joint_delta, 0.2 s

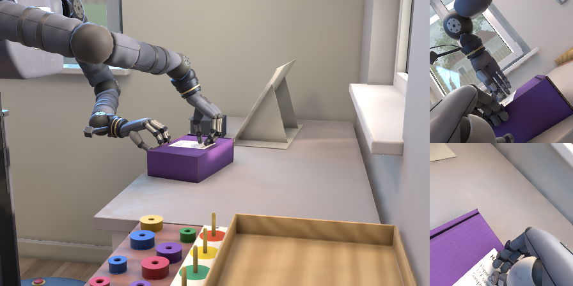R joints 78 10 -99 79 54 -66 72, 575 41 89, -16 -2 -99, 98 14 -16, 2, tips 15 38 124, 21 55 125, 4 56 125, -13 56 122, -27 59 109. L joints 11 35 -73 112 -68 -60 97, 436 51 52, 73 -16 -67, -65 14 -75, 20, tips 15 -29 124, 21 -64 125, 4 -65 125, -13 -65 121, -28 -67 109. Torso joints 721. Base. Camera 922 -1394 436, -21 95 -24, 98 22 0

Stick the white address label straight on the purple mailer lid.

R495497497491501503496507t500500500i501511503m499504502r500500500l500500500 L503500502497504503500500t500501500i500501500m500500500r500500500l500501500 B500500500
